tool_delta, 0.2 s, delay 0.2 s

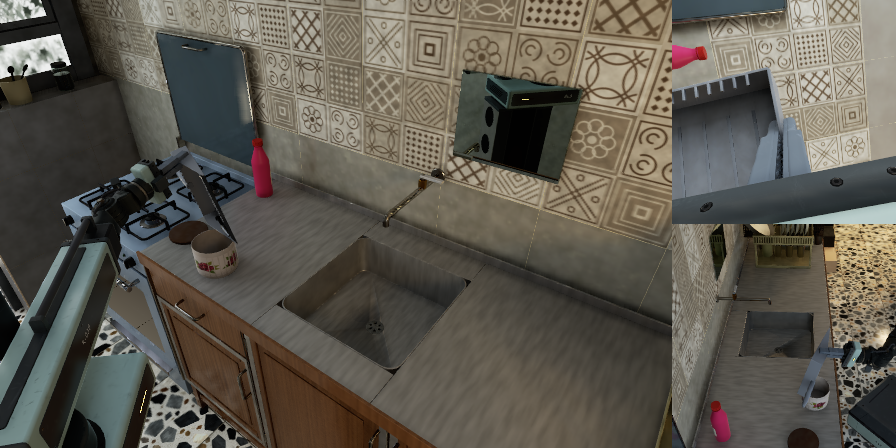R -444 562 1172, 53 -19 83, -18 -98 -11, 3. Camera 1816, -2 57 82, 100 4 0

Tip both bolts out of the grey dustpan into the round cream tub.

R513543476483500491497
